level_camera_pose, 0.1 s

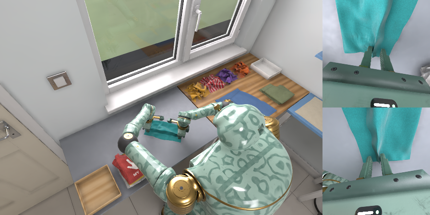R 174 1028 563, 0 100 -1, 13 1 99, 22. L -38 1031 610, -1 100 1, -20 0 -98, 22. Base. Camera 1049, 4 79 61, 100 -5 0
R544757391500600499513501599022 L490758402499600501480500402022 B500500500

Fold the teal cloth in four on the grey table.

R543757389500600499510501599030 L490758401499600500480500402030
